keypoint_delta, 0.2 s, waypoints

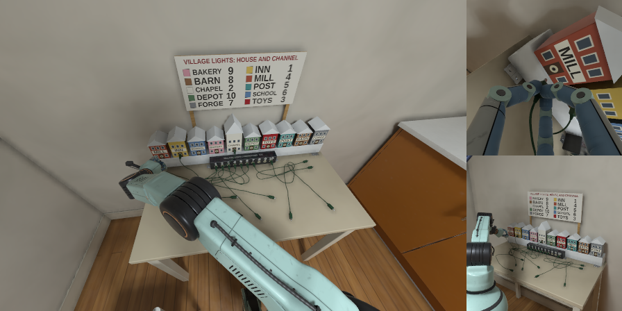R -383 598 534, -11 49 87, 83 -43 35, 2, tips 0 -12 146, 2 1 142, -9 8 146. Base. Camera 1503, 0 71 70, 100 0 0

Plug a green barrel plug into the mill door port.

R496505506507487508500491503t499514492i496499498m515482487
